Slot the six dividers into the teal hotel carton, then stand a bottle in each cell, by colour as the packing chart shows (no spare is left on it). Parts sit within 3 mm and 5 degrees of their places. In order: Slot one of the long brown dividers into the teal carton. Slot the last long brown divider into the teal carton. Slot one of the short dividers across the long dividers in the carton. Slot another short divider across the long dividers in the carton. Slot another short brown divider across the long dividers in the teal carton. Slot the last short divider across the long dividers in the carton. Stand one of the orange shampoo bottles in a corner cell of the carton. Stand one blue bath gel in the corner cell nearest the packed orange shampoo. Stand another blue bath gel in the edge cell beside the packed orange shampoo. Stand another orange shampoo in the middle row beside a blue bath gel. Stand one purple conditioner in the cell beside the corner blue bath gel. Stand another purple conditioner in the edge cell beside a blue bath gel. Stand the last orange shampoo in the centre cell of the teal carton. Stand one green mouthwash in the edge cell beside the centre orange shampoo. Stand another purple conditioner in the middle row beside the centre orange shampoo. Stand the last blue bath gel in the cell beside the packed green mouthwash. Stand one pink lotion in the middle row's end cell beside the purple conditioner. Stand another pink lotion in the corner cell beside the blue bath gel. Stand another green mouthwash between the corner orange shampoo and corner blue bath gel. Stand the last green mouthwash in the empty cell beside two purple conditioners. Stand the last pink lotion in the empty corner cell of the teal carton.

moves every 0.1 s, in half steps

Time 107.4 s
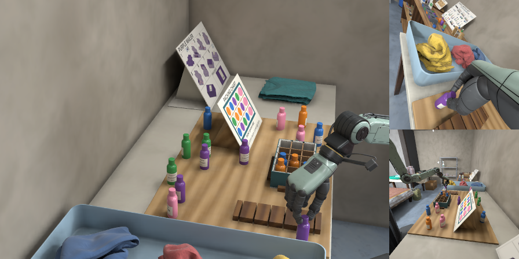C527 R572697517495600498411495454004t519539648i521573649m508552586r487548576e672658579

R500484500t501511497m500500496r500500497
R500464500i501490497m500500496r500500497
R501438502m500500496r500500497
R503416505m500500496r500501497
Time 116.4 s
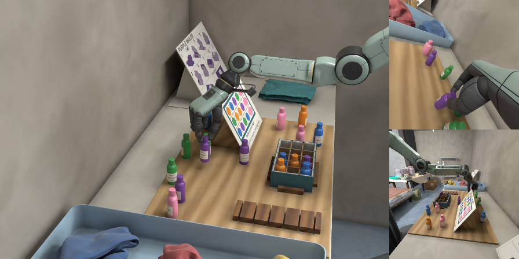C527 R507687612495600497411494454005t519539648i521572650m508553581r487549572e617626610

R528422498m500500496r500501497
R540432497
R551444496m500501497r500501497
R564458495
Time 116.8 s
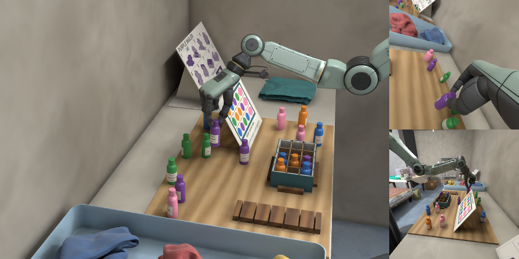C527 R517673611494600497411494454005t519539648i521572650m508554576r486550569e625633609

R576470495
R590482492r500501499
R600492491
R605498490
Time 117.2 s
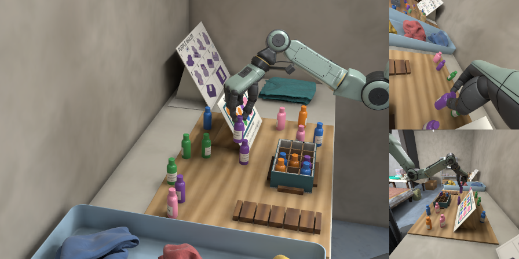C527 R537669609494600497411493454005t519539648i521572650m508554576r486551567e639645606

R605502490
R604504492
R602506492
R596512492
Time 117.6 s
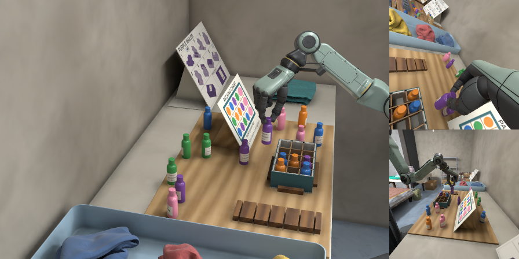C527 R559670608494600497411493454005t519539648i521572650m508554576r486551567e657654602

R587520494
R562524495
R532524497
R511518499501500498500
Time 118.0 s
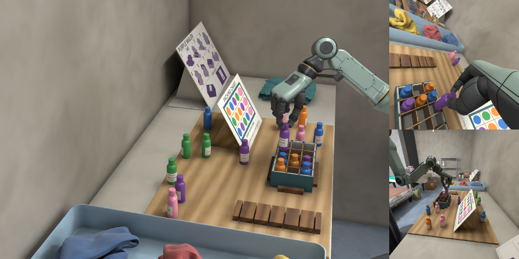C527 R571675607495600497411494454005t519539648i521572650m508554576r486551567e669658599

R502508501501500498500
hold
hold
R502516499
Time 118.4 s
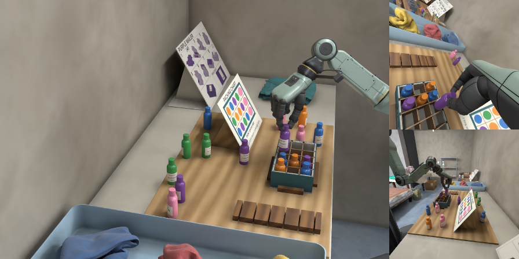C527 R571675607495600497411494454005t519539648i521572650m508554576r486551567e670658599

R502536501499500502500
R500556500
R500564500
R500562500
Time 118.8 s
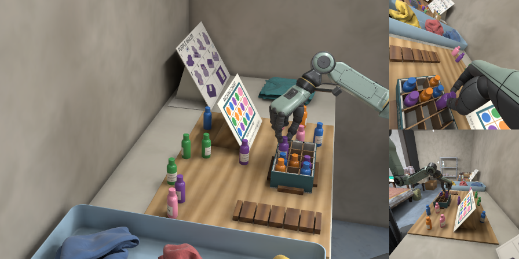C527 R571688607495600497411494454005t519539648i521572650m508554576r486551567e674659597

R502554501
R502540501
R500524500t501510498i502490497
R501512498t500503499i500496499
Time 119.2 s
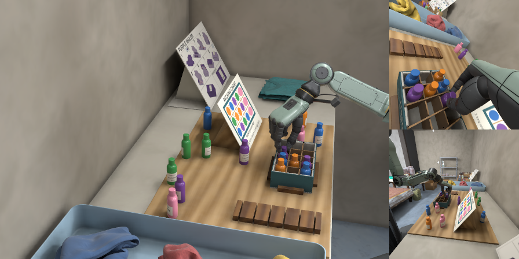C527 R571696607494600497411494454006t519538649i521572650m508554576r486551567e676659596

R501506498t500500499i500501500
Rt500499500
Ri500501500
R500502500t500499500
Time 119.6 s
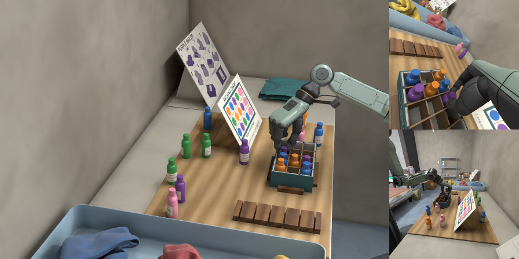C527 R571696607494600497411494454008t519537649i521574651m508554576r486551567e677659596

Rt500497500i499503500
Rt501494500i499508499m500499503r500499503
Ri499507499m500500505r500497507
Rt500498500i499504500m500499509r500497508
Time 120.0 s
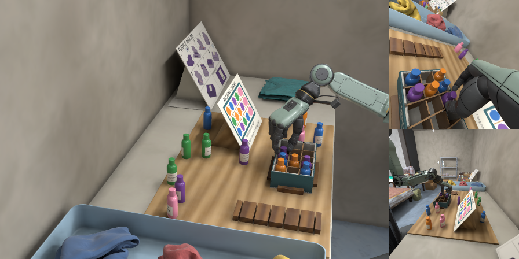C527 R571696607494600497411494454017t520531649i520581650m508553580r487549573e677660596

R500496500r500499507
R500484500i500499500m499501504r500500505
R501470504m499500503
R509464521m500500503r500500502
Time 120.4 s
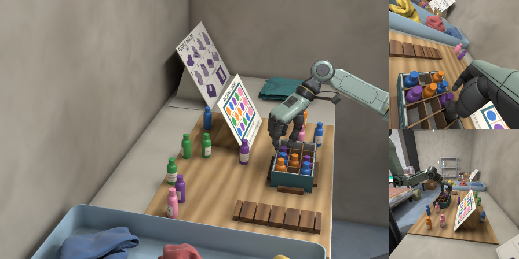C527 R571692608494600497411494454016t519532649i520581650m508553586r487548579e676659596

R517466544500502500500
R526476570m500500502
R533486588500504500500m500500502
R537494596501506498500
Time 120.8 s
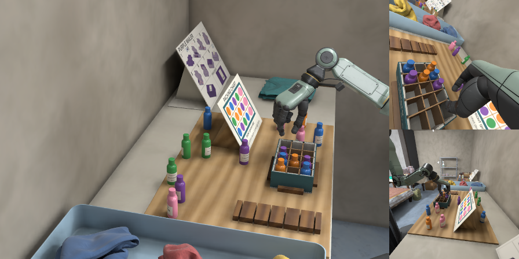C527 R577687624493600497410493457016t519532649i520581650m508552589r486548580e676659600

R537498598501506498500
R537500598501504498500
R537502598501504498500
R537502598501506498500
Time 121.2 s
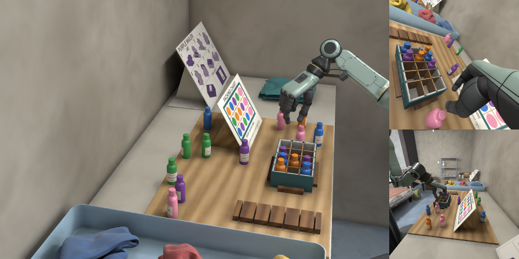C527 R586687645494600497409493460016t519532649i520581650m508553589r486548580e674658606

R537500598501506498500
R537500596501504498500
R537500598502504499500
R537502598502506499500
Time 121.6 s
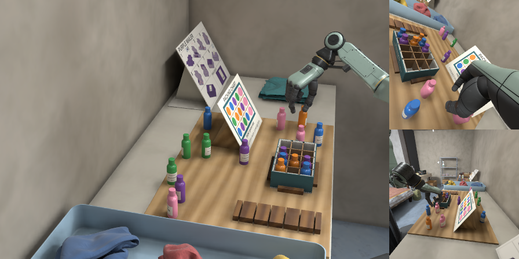C527 R594687667494600497407493463016t519532649i520581650m508553589r486548580e672656616

R537502596501506498500
R536502591501504498500
R531504582502504499500
R522508560
